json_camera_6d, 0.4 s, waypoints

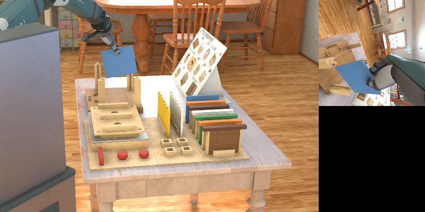R -173 -227 1986, 49 74 47, -21 -42 88, 3, tips 15 39 124, 24 56 125, 6 56 125. Base. Camera 804, 2 -93 -37
{"arm": {"position": [-0.173, -0.227, 1.986], "rotation": [-0.845, 0.532, 0.051, -0.210, -0.420, 0.883], "gripper": 0.003, "thumb": [0.015, 0.039, 0.124], "index": [0.024, 0.056, 0.125], "middle": [0.006, 0.056, 0.125]}, "base": [0.000, 0.000, 0.000]}

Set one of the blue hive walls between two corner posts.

{"arm": {"position": [-0.169, -0.225, 1.991], "rotation": [-0.872, 0.490, 0.012, -0.191, -0.362, 0.912], "gripper": 0.000, "thumb": [0.016, 0.057, 0.117], "index": [0.021, 0.047, 0.121], "middle": [0.005, 0.047, 0.121]}, "base": [0.000, 0.000, 0.000]}
